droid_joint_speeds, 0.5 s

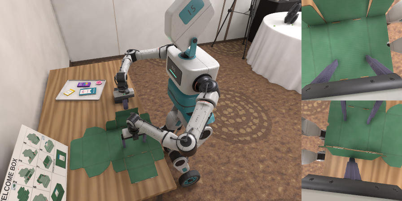R joints 77 31 -84 100 83 -81 -21, 446 -60 91, 1 19 -98, 100 -1 0, 0. L joints 63 43 -78 100 76 -78 -35, 448 153 17, 0 -19 -98, -100 0 0, 115. Torso joints 353. Base. Camera 559 839 953, -23 -73 -65, -95 31 0

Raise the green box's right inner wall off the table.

[0.15, -0.10, 0.09, -0.03, 0.12, -0.22, 0.07, 1.00, 0.00, 0.00, 0.00, 0.00, 0.00, 0.00, 0.00, 0.10, 0.000, 0.000, 0.000, 0.000]
